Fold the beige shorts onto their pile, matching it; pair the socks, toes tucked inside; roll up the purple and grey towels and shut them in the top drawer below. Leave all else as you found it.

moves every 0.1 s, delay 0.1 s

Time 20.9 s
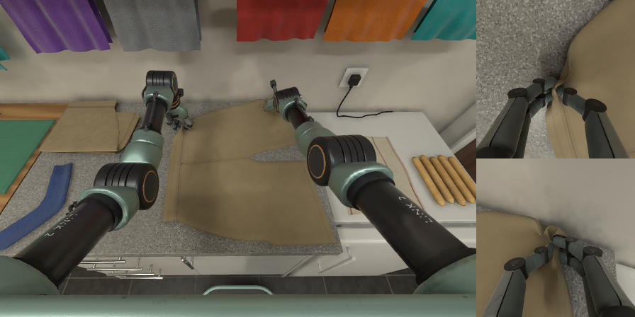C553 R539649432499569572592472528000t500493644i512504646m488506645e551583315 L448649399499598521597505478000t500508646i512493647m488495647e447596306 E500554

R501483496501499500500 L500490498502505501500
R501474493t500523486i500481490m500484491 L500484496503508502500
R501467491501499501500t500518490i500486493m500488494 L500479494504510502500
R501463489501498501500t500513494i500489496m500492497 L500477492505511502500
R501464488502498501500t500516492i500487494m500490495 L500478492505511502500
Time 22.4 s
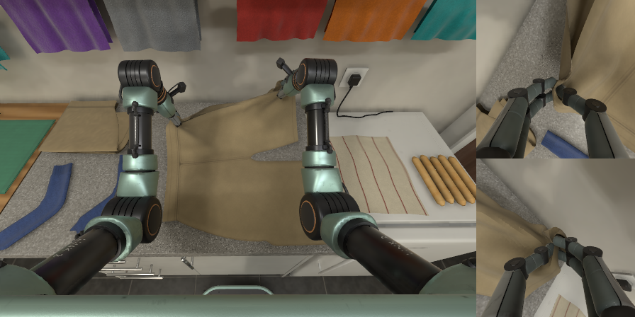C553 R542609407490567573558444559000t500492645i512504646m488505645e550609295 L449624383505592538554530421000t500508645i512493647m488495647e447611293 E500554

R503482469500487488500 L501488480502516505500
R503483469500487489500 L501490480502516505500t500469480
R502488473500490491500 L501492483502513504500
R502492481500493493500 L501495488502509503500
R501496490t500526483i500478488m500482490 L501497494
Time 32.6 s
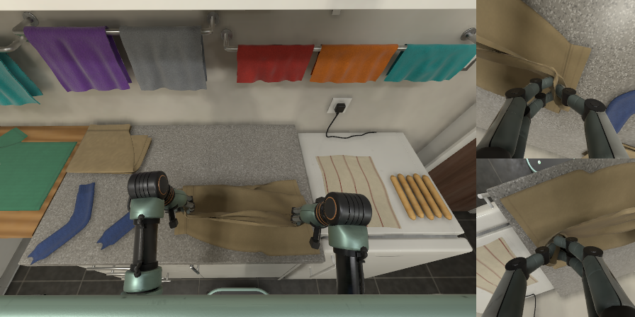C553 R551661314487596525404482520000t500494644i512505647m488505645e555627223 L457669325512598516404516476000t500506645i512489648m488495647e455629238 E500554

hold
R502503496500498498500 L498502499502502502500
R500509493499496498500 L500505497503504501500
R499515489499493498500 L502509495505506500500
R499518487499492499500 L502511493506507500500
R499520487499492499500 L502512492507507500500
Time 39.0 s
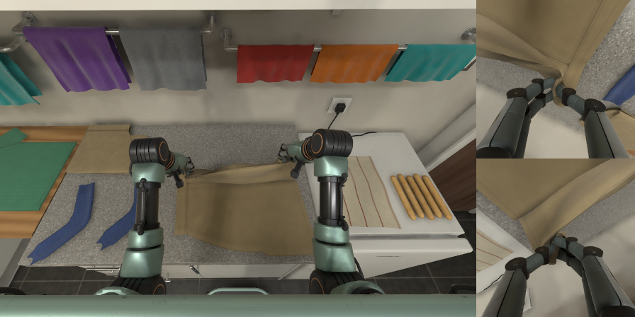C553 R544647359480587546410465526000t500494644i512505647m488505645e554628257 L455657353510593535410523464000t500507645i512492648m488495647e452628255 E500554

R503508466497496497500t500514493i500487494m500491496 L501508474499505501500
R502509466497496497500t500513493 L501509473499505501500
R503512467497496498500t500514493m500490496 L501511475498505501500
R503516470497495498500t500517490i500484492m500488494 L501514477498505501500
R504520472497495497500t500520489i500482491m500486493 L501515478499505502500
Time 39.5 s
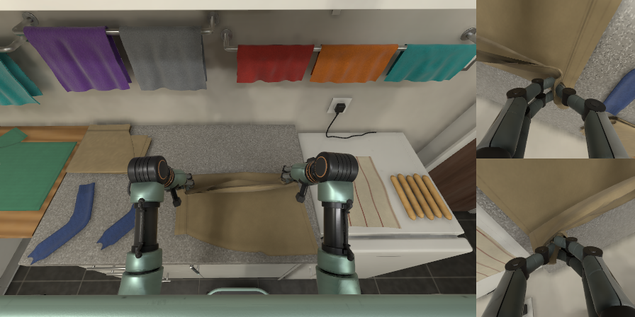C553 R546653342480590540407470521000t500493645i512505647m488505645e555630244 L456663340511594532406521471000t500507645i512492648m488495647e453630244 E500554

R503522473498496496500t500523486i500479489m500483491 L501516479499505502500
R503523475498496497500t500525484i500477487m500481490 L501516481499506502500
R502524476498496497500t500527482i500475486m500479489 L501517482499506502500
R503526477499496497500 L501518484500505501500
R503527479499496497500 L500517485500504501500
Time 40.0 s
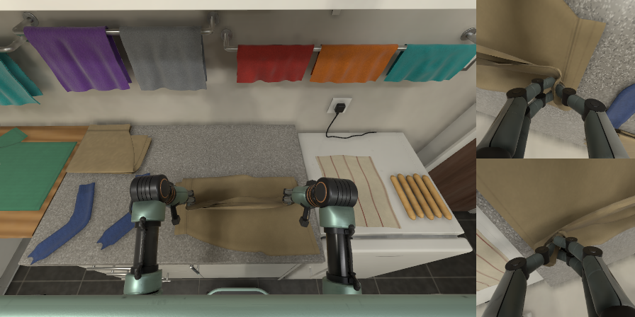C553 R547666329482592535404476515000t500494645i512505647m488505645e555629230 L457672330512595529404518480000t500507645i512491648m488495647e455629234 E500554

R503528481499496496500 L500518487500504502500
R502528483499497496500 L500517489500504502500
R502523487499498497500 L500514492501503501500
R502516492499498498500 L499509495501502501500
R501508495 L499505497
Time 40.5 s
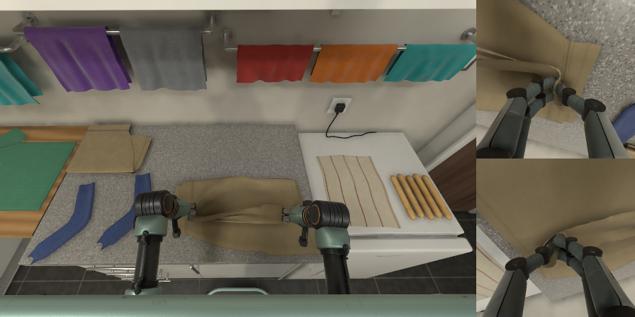C553 R548680321485594532402481509000t500494645i512505647m488505645e555627223 L458681325512595529402517486000t500507645i512491648m488495647e455628229 E500554

hold
R501500499
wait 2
Ri500476486m500480489 Lt500471481i500527485
Rt500516490i500486492m500490494 Lt500482489i500517491m500513492
Rt500495498i500507498m500508500 Lt500504497i500497497m500493498
Rt500479501i500521500m500521502 Lt500520500i500483499m500479500
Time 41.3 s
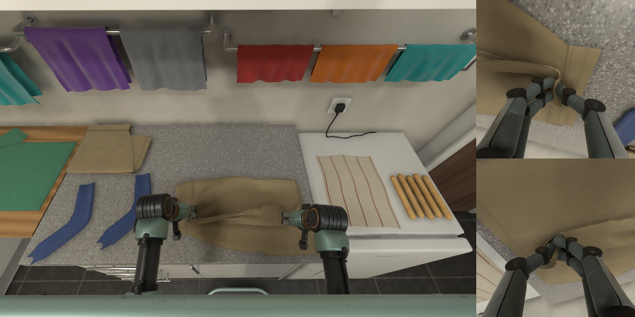C553 R548681320485594532402482509000t500494644i512505647m488506645e555627222 L458681325512595529402516487000t500507645i512490648m488494646e455628228 E500554

Rt500476502i500524501m500523502 Lt500523501i500481499m500477500
Rt500476502i500523501m500519501 Lt500521502i500482500m500481501
Rt500483500i500513500m500508500 Lt500508500i500492500m500492500
Rt500488500i500502500 Lt500501500i500498500m500498500
Rt500496500m500499500
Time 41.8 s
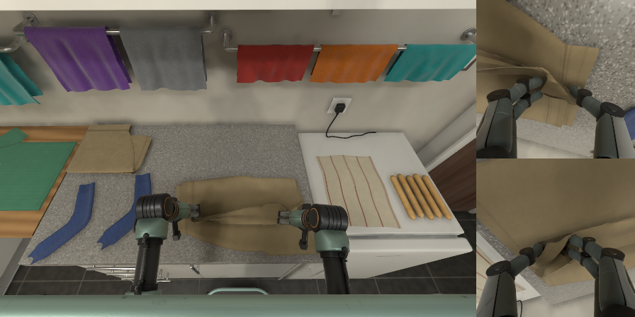C553 R548681320486594532402482509046t500467645i512532647m488529646e555627222 L457681325511595529402516487043t500531645i512470646m488471646e455628229 E500554

Rt500513498i500490498m500492498 Lt500493499i500505499m500505499
Rt500526494i500483496m500483496 L500499499t500487497i500510498m500510498
Rt500533488i500478493m500478493 Lt500498500i500502500m500502500
Rt500522492i500484495m500483495 Lt500496499i500504500m500504500
R501496498t500507499i500492499m500492499 L499496498t500496500i500504500m500504500
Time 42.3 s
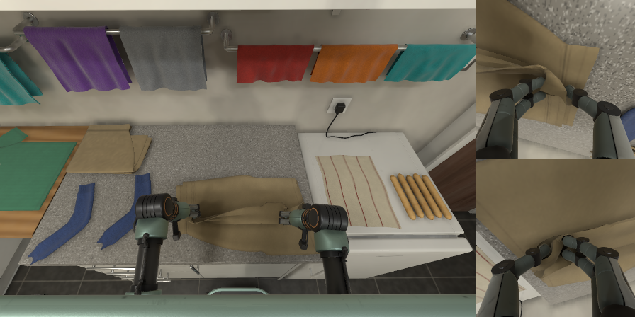C553 R548681320486594532402482509001t500493637i512512642m488511642e555627222 L457681325511595529402516487029t500522644i512476646m488477645e454628229 E500554

R502493496t500496505i500500502m500500502 L498494496t500497500i500503500m500503500
R502492495t500494505i500503503m500501502 L498492495
R502492495t500494504m500502502 L498492495
R502492496t500495503i500503502m500502502 L497492495t500501501m500500501
R503492496m500502502 L497492495m500499501
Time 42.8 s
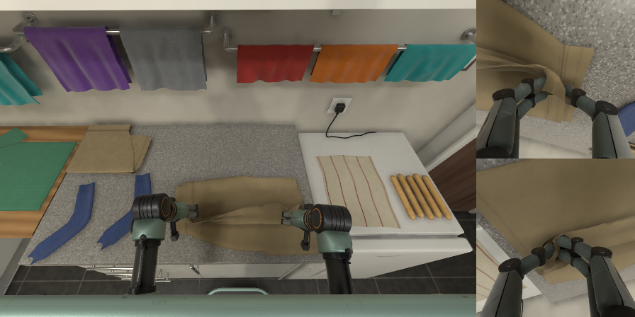C553 R549678319486594532402482509005t500489642i512512644m488511644e556627221 L456678323512595529402516487023t500520644i512479646m488480646e454628227 E500554

R503493495t500497501i500502501 L498492496t500501501i500500501
R503492495t500498501m500501501 L498492496
R502492496t500498501i500502501 L498492496
R502493496t500494502i500506502m500507501 L498493496m500501500
R501495497t500486501i500514501m500515500 L498495497
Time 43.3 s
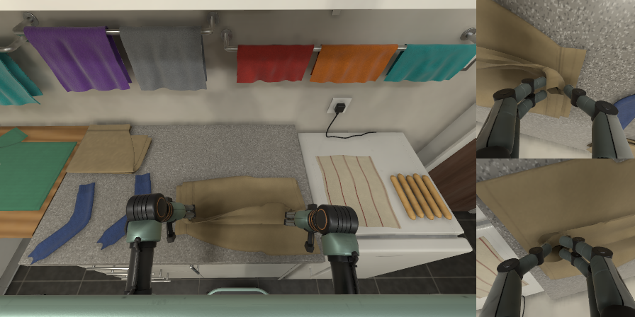C553 R550674317486594532402482509012t500485644i512515646m488513646e557627219 L455675322511595529402516487025t500521645i512479647m488479646e453628226 E500554

Rt500487501 Lt500508500i500493500m500493500
Rm500509500
hold
hold
hold
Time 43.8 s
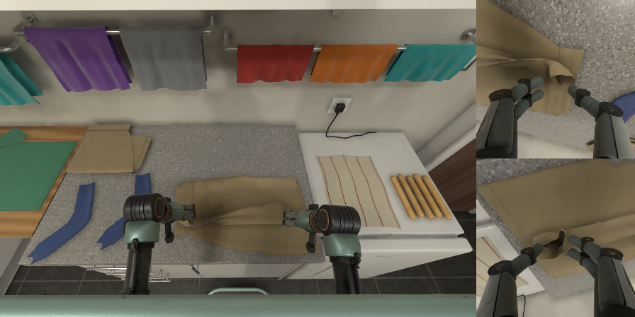C553 R551673317486594532402482509039t500471646i512528647m488527646e558627219 L455674321511595529402516487039t500529645i512472647m488473646e453628225 E500554

R500499500
R500500502
hold
hold
hold
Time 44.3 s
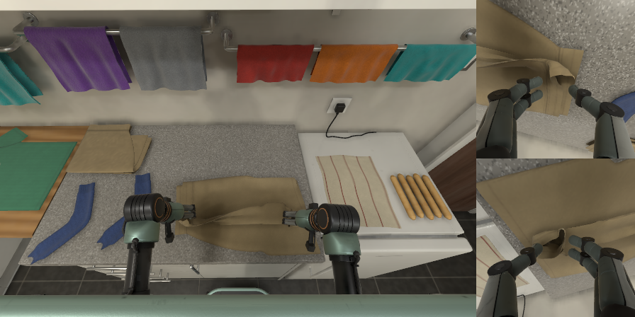C553 R551674318486594532402482509039t500471646i512528647m488527647e558627220 L455674321511595529402516487040t500529645i512472647m488472646e452628225 E500554

R500497504499504500500 L501497503499497499500
R500495510497508501500 L501495507497492499500
R501493517495512501500 L501492512495488498500
R502492521494515501500 L501492515494485498500
R502493522494517501500 L502492517494484497500
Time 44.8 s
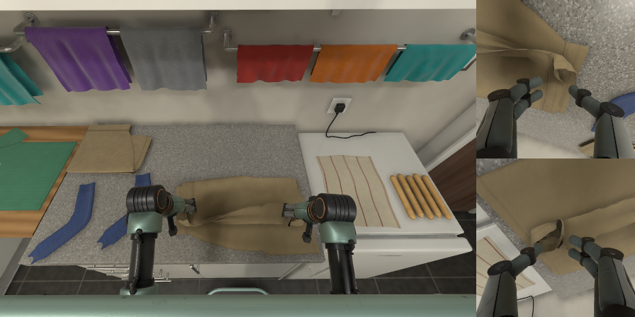C553 R551671324489595528405482526039t500471646i512528647m488527647e555629229 L455671326510596525406517471040t500529645i512472647m488472646e454629233 E500554

R501493522494517502500 L502493517494483497500
R501494522493517502500 L501493516494483498500
R502495521493517501500 L501494515494483498500
R502496521493517501500 L501496516494483498500
R500496520494516502500 L500497516494484497500
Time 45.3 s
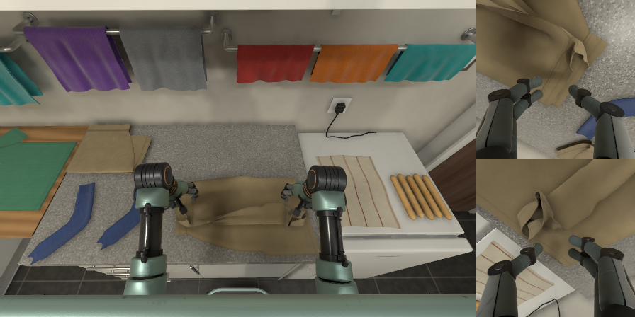C553 R552669337494598518420485558039t500471646i512528647m488527647e554630247 L456669335507598516422516439040t500529645i512472647m488472646e455629247 E500554

R500497520494517502500 L500497516495484498500
R500499518495516501500 L500498514496483498500
R500499517496516500500 L501499513496482499500
R500500515497515500500 L500500512497483500500
R500500514498515500500 L500501511497483500500
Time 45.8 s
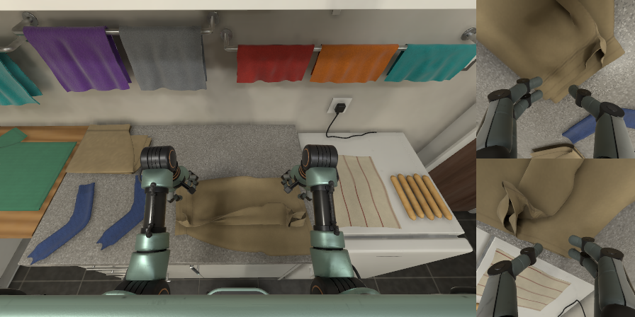C553 R552669345497599511438489578039t500471646i512528647m488527647e554628260 L456669342506599511442512419040t500529645i512472647m488472646e455628258 E500554

R500501514498516500500 L500502511497482500500
R499502515497516500500 L500502512497482501500
R499503515497516501500 L500502512497482501500
R500503515498516501500 L500503512497482500500
R501503514498516500500 L500504512497482500500
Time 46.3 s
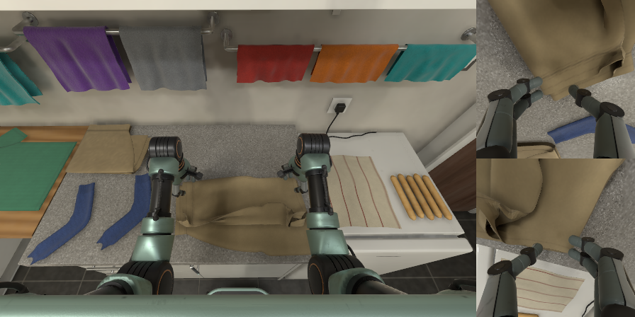C553 R552671354499600506466494594039t500471646i512528647m488527647e554625270 L456671349502600506475506403040t500529645i512472647m488472646e455625266 E500554

R500504514497515500500 L500504511497483500500
R499505514497515500500 L500505511498482501500
R499505514498515500500 L500505512498482501500
R500505513498515500500 L500505511497483500500
R500504510498512500500 L499504509498487500500
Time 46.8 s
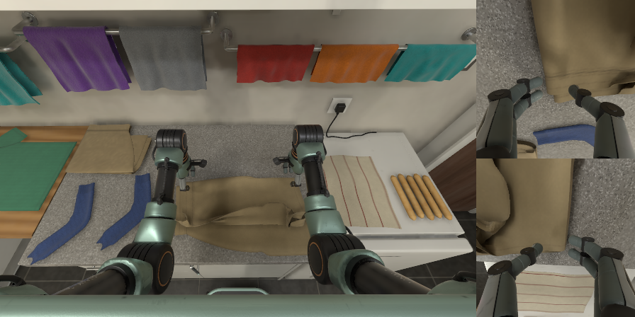C553 R552674361500600502490498600039t500471646i512528647m488527647e555620280 L456673355500600501504501400040t500529645i512472647m488472646e454622275 E500554

R500503506499509500500 L500503506499491500500
R500501502 L500501502500495500500
L500500499500498500500
R500498499500500500500 L500499498
R500499499
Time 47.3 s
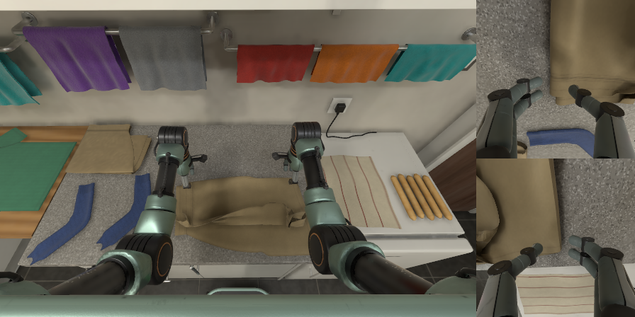C553 R552675362500600500498500600039t500471646i512528647m488527647e555619282 L455675357500600500513500401040t500529645i512472647m488472646e453621277 E500554

hold
hold
hold
R501501498 L499501498
R503504498 L497504497
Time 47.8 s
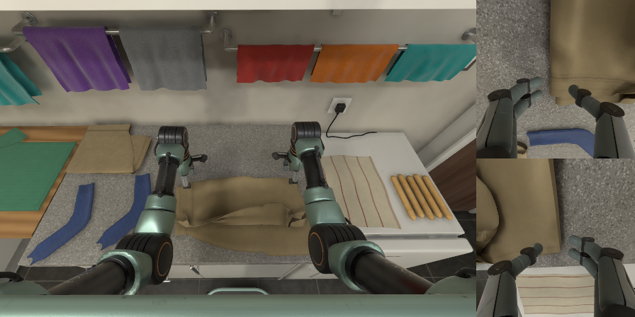C553 R552675362500600500498500600039t500471646i512528647m488527647e555619282 L455675357500600500512500401040t500529645i512472647m488472646e453621277 E500554

R504507498499500500500 L495507495499500500500
R505509498 L494509495498500499500
R505510498498500500500 L494511495498500499500
R504511497498500500500 L494511496498500500500
R501511498 L497512497
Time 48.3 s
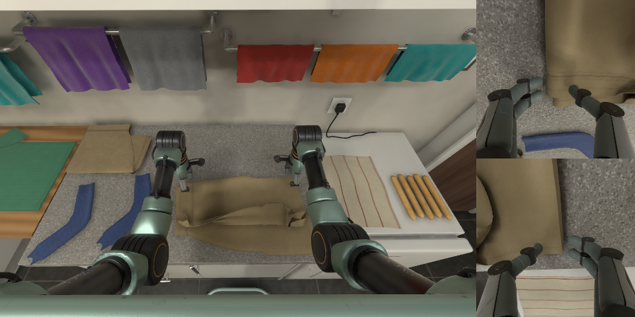C553 R554680362500600497498503600039t500471646i512528647m488527647e557619283 L453680355500600497512497401040t500529645i512472647m488472646e451622276 E500554

R500512498 L499511498
R500509499 L500509498
R500506499 L500506499
R500503499500500500500 L500503499
hold
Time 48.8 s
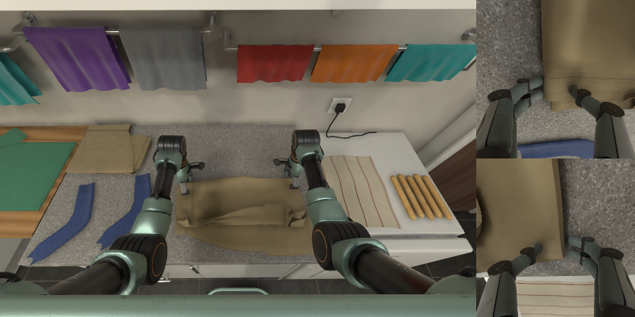C553 R554684362500600497498503600039t500471645i512528647m488527647e557618284 L452684355500600497512497401039t500529645i512472647m488472646e450621277 E500554

hold
Rt500499500 Lt500501501
Rt500504500i500496500m500496500 Lt500497501i500504500m500504500
R500501498i500495500m500495500 L500501498t500496500i500505500m500505500
R500501497t500504500i500495500m500495500 L500501497t500495500i500505500
R500501496t500505500i500495500m500495500 L500502496t500495500i500505500m500505500
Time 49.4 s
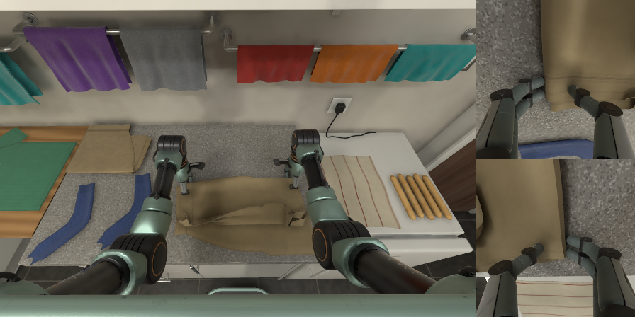C553 R554684362500600497498503600033t500474645i512524647m488523647e557618285 L452684355500600497512496401033t500526645i512476647m488476646e450622277 E500554

R500501496i500495500m500495500 L500502496t500495500i500505500m500505500
R500502496t500504500i500495500m500495500 L500502496t500495500i500505500m500505500
R500502496t500504500i500495500m500495500 L500502496t500495500i500505500m500505500
R500502496t500504500i500495500m500495500 L500502496t500495500i500505500m500505500
R500502496t500504500i500495500m500495500 L500502496t500495500i500505500m500505500
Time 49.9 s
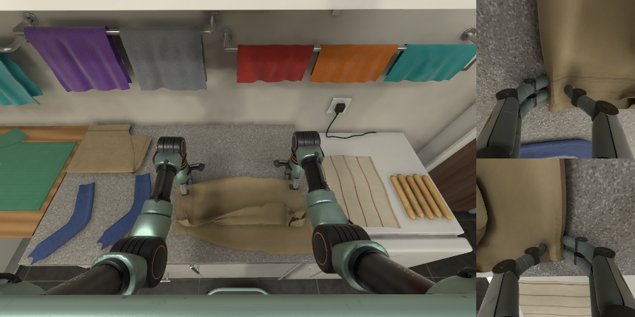C553 R554684360500600497498503600020t500480645i512517647m488517647e557619283 L452684353500600497512497401021t500521645i512482647m488482647e450622276 E500554

R500502496t500504501i500495500m500495500 L500502495t500495500i500506500m500505500
R500502496i500494500m500495500 L500502495t500499500i500506500m500506500
R500502495t500504501i500494500m500495500 L500503495t500501500i500507499m500506499
R500502495t500505500i500494500m500495500 L501503496i500507499m500507499
R500503495t500505500i500493499m500494500 L501502495i500507499m500507499
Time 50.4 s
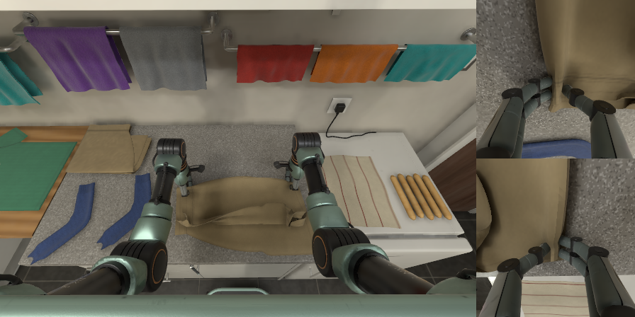C553 R554684359500600497498503600008t500485646i512511648m488510647e557620281 L453684352500600497512497401012t500518645i512489647m488489647e451623274 E500554

R500503495t500505500i500493499m500494500 L500502494i500506500
Rt500501500i500493499m500493499 L500503495i500506500m500506500
Rt500499500i500493499m500492499 Li500507499
Ri500492499 Li500508499m500506500
Rt500507498i500493497m500494497 Lm500507499
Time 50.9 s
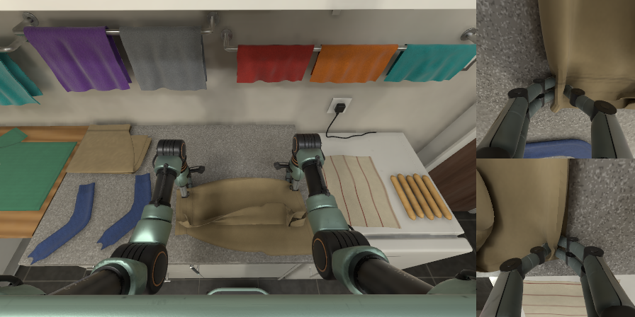C553 R554684358500600497498503600004t500485646i512507648m488505648e557621280 L453684351500600497512497401008t500519645i512494648m488493648e451623273 E500554

Rt500520491i500485492m500486492 Lt500489497i500511495m500511495
Rt500530484i500477487m500478487 Lt500477490i500519489m500519489
Rt500530482i500476485m500477486 Lt500468483i500526484m500525485
Lt500471484i500523486m500522486
hold
Lt500472485
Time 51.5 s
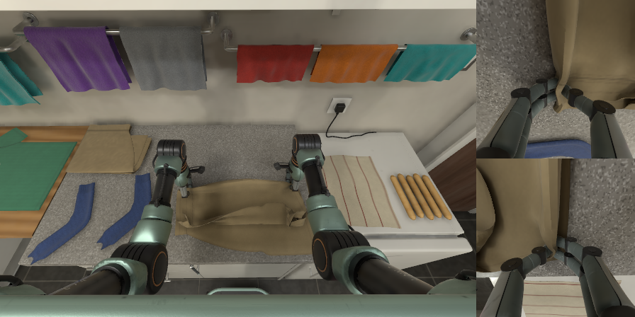C553 R554684358500600497498503600000t500489644i512504646m488503646e557621280 L453684351500600497512497401001t500516644i512498646m488497646e451623273 E500554

hold
Rt500528484i500478487m500478487
R500501500t500516491i500490493m500491493
R500501501t500495499i500512499m500513499
R500500502t500480501i500523500m500523500
R500498502t500477502i500526501m500527501
R500498501t500478502i500522501
R500498501t500485500i500509500m500509500
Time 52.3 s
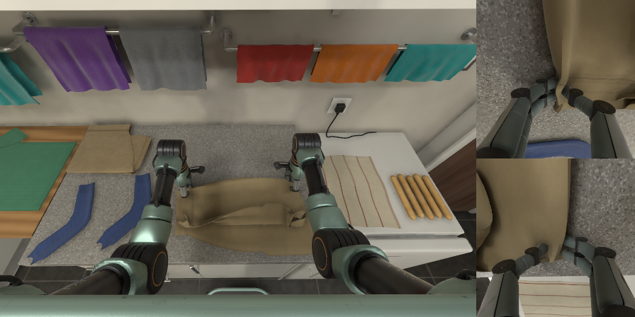C553 R554684359500600497498503600037t500472645i512527646m488526646e557620281 L453684351500600497512497401001t500516644i512498646m488497646e451623273 E500554

R500497501t500490500i500501500m500502500
R500497501
R499498501t500503500
R499498502501500500500t500507500
R499497502502500500500
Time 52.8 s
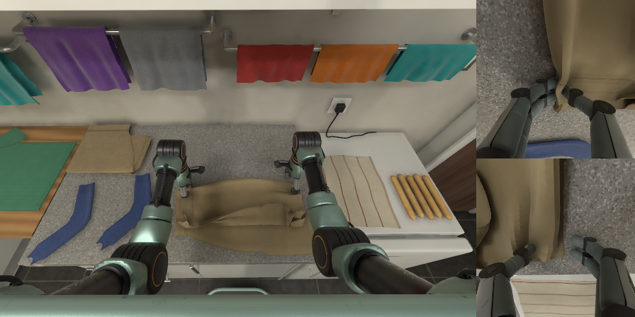C553 R554684360500600497498503600051t500462645i512531646m488531646e557620282 L453684351500600497512497401001t500516644i512498646m488497646e451623273 E500554

R499497502502500500500t500504500
R499498501502500500500
R499498501502500500500
R499498501502500500500
R499498501502500500500
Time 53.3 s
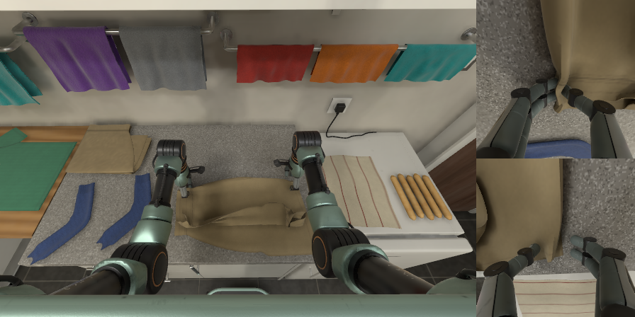C553 R554683361500600501498499600046t500468645i512531646m488531646e557620281 L453684351500600497512497401001t500516644i512498646m488497646e451623273 E500554

R499498501
hold
hold
hold
R500501499499500500500
R500502499497500500500
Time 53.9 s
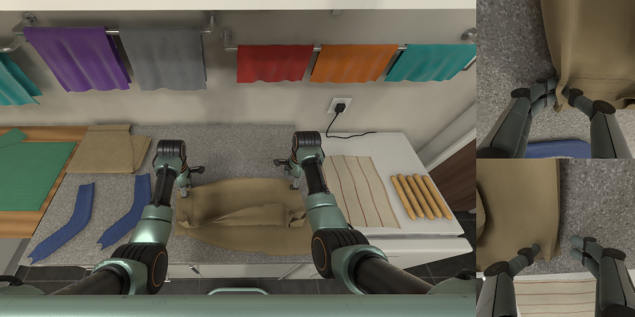C553 R554682362500600502498498600046t500468645i512531646m488531646e557620281 L453684351500600497512497401001t500516644i512498646m488497646e451623273 E500554

R500504500495500500500
R499505501494500500500
R499504500495500500500
R500502499496500500500
hold
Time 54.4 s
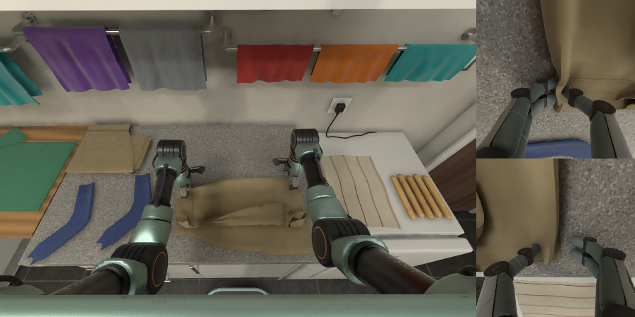C553 R554684362500600494498506600046t500468645i512530646m488531646e557617287 L453684351500600497512497401001t500516644i512498646m488497646e451623273 E500554

Rt500501500
hold
Rm500500501
Rt500503500i500496500m500496500
R500502497499500500500t500504500
R500502496498500500500t500504500i500495500m500495500
R500501495497500500500t500504500i500496500
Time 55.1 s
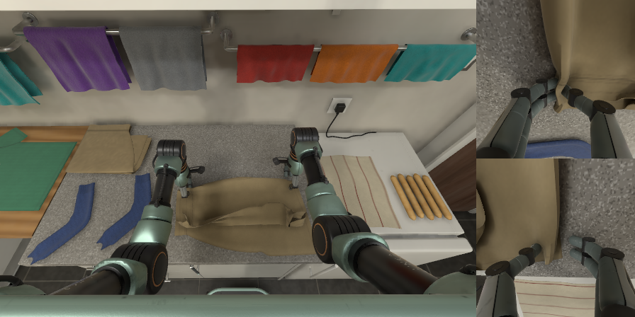C553 R554684362500600492498508600040t500471645i512528646m488529646e557616287 L453684351500600497512497401001t500516644i512498646m488497646e451623273 E500554

R500502494t500504500i500496500m500496500
R500502494498500500500t500504500i500496500m500496500
R500502494498500500500t500504500i500496500m500496500
R500502495497500500500t500504500i500496500
R500502495497500500500t500504500i500496500m500496500
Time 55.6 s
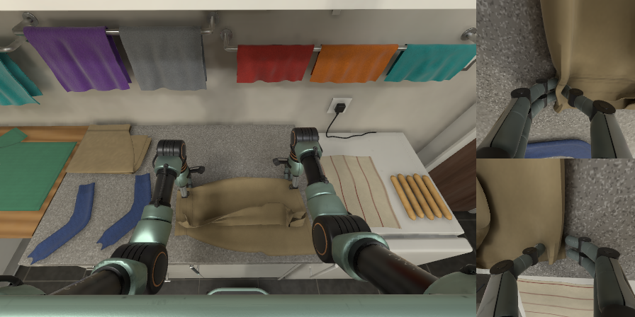C553 R554684360500599489498511599029t500477645i512522646m488524646e557616288 L453684351500600497512497401001t500516644i512498646m488497646e451623273 E500554

R500502494497500500500t500504501i500496501m500496501
R500502494497500500500t500504501i500496501
R500502494496500500500t500505500i500496500m500497501
R500502494495500500500t500506500i500495500m500496500
R500502494495500500500t500506500i500494500m500495500
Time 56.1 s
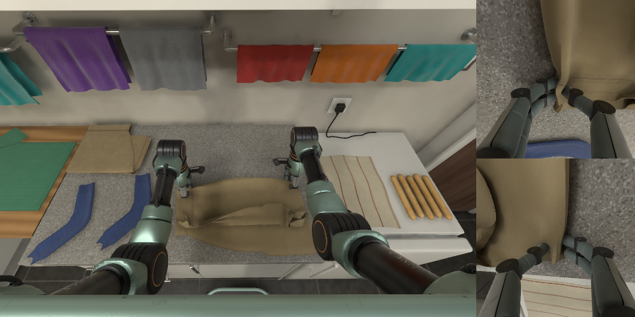C553 R554684359500599485498515599018t500483646i512517647m488520646e557615289 L453684351500600497512497401001t500516644i512498646m488497646e451623273 E500554

R500502494495500500500t500506500
R500502494495500500500t500506500i500494500m500496501
R501502495495500500500t500506499i500494499m500496500
Rt500507499m500496500
R501502496t500507499i500494499m500495500
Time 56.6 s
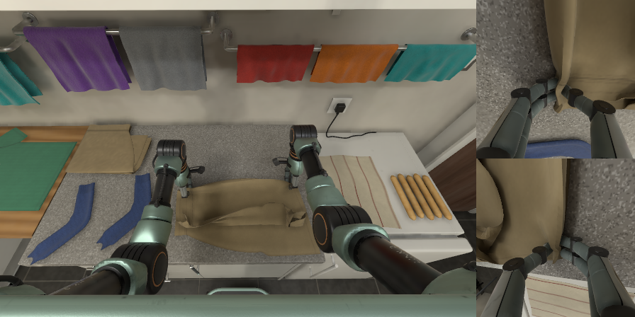C553 R554684357500597477498523597005t500490646i512511647m488513646e557613292 L453684351500600497512497401001t500516644i512498646m488497646e451623273 E500554

R500502496i500494500
Rt500501499i500499499m500495500
Ri500499499m500494500
Rm500494500
Rm500494500
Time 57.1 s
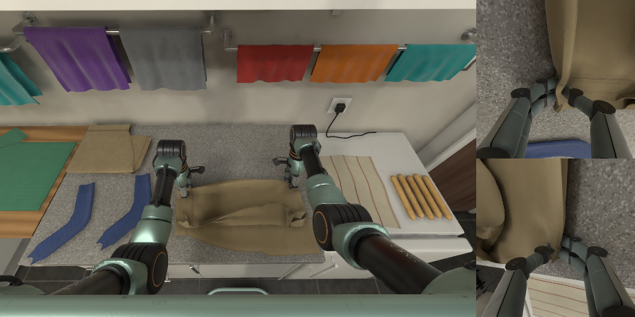C553 R554684357500597477498523597002t500491646i512511647m488509647e557613292 L453684351500600497512497401001t500516644i512498646m488497646e451623273 E500554

Rm500493500
Rm500493499
Rt500509496i500494497m500493496
R500501497t500521489i500485493m500484491 L500501498
R500495496503501500500t500530482i500477489m500476486 L500495498502500500500
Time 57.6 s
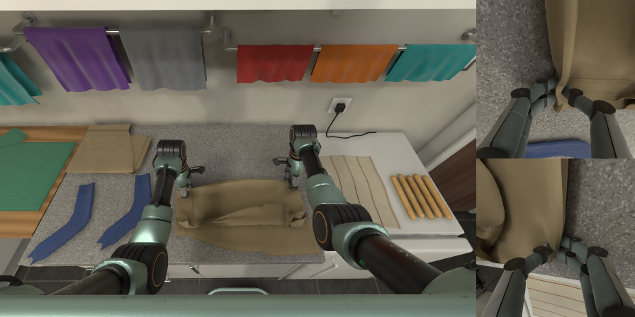C553 R554684357500597477498523597000t500491646i512510646m488506647e557613292 L453684351500600497512497401001t500516644i512498646m488497646e451623273 E500554

R500486495508501500500t500530480i500477488m500475485 L500487497505501499500
R501476494513501501500 L501476496507502499500
R501469493515501501500t500529481 L502469496509502499500
R501466493516502501500 L502465497510502498500
R500464494517502501500 L501464498510502498500
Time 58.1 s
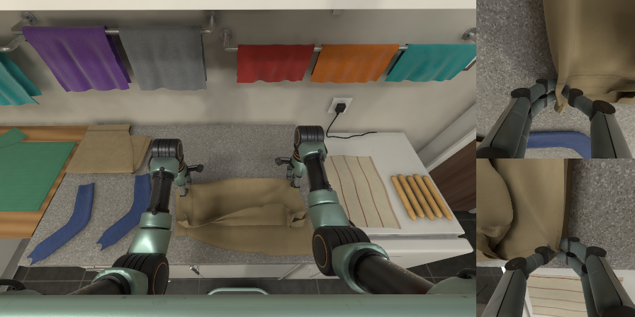C553 R554674355499600495500505600000t500493645i512507645m488506647e557622277 L453674350502600508510508401001t500516644i512498646m488497646e453626265 E500554

R500461496518502502500 L501462500511503499500
R500462497517502502500 L501462500511504499500
R500461498516504502500 L502460502512505499500
R500462497514504502500 L501462505512505499500
R501462497513504502500 L501462510511506499500
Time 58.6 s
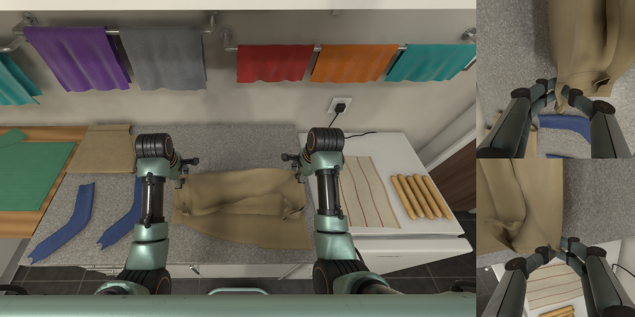C553 R554655355496596526506474596000t500493645i512507646m488506647e556627264 L454654351505596528503528404001t500516644i512498646m488497646e455627261 E500554

R501464498512504502500 L500463513511506499500
R500465499512505503500 L501464516511506499500
R500466498513505503500 L501466518511506499500
R501467497513505503500 L502467520512506499500
R501469497512505503500 L502469522512507499500
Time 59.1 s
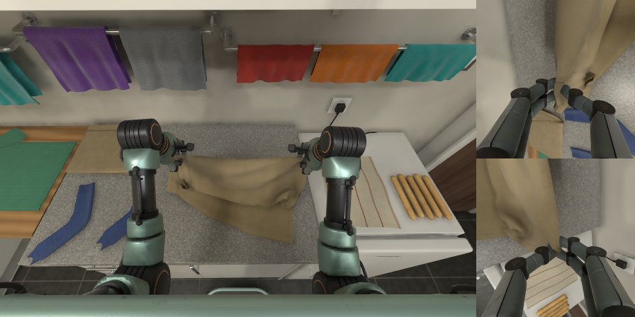C553 R554636354494588548515453587000t500494644i512507646m488506647e555628259 L455636360511589545494546411001t500515644i512498646m488497646e452626266 E500554

R501473499510506504500 L504472525511508499500
R502476501509507504500 L506475529510509500500
R502479503507507504500 L508479531508509500500
R502482503506506504500 L510482531507508500500
R503484504506506504500 L511484532507507500500
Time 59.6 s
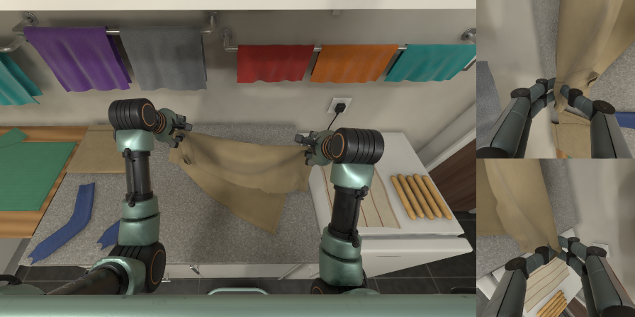C553 R555623356495579562528442576000t500494644i512507646m488506647e554628259 L458623375519580558482560422001t500515644i512498646m488497646e450621278 E500554

R503486504506506504500 L512486532507507499500
R503487504506506504500 L512487533507507499500
R503489504505505503500 L512488533507507500500
R502492503504504502500 L510491527506506500500
R502494502503503502500 L508494520504504500500
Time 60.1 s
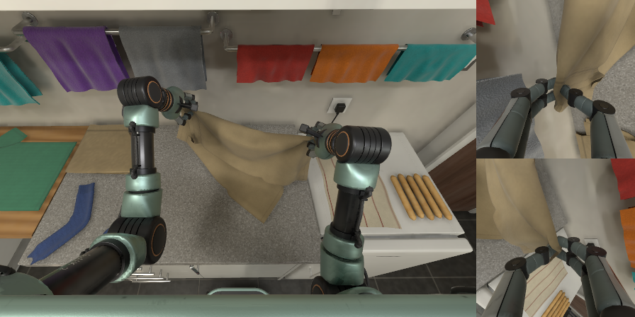C553 R556617359496572569539437568000t500494644i512507646m488506647e555628259 L464617393527573563473569433001t500515644i512498646m488497646e450614288 E500554

R501497500502502502500 L503497510502502500500
hold
hold
L500498498501500500500
hold
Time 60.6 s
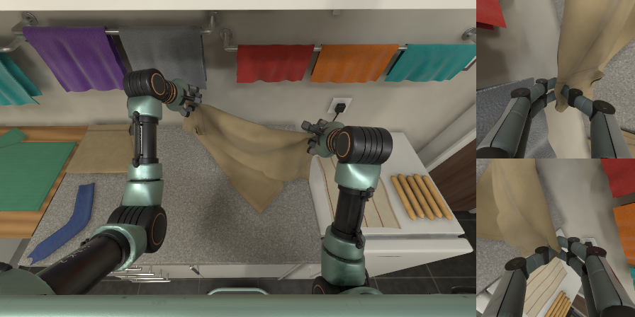C553 R557616359497571571542437565000t500494644i512507646m488506647e555628258 L466616397529571564471570435001t500515644i512498646m488497646e450613290 E500554

R500499499
hold
hold
hold
hold
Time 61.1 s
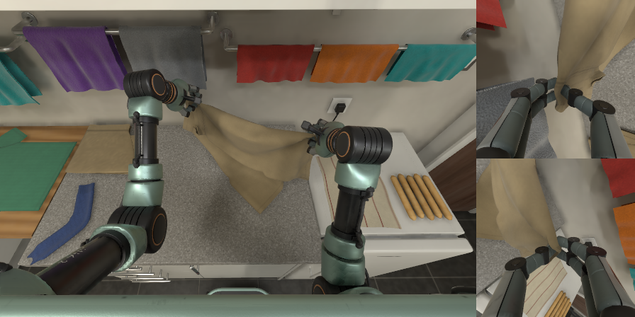C553 R557616359497571571542437565000t500494644i512507646m488506647e555628258 L466616398528571565471571435001t500515644i512498646m488497646e450613290 E500554

hold
hold
hold
hold
hold
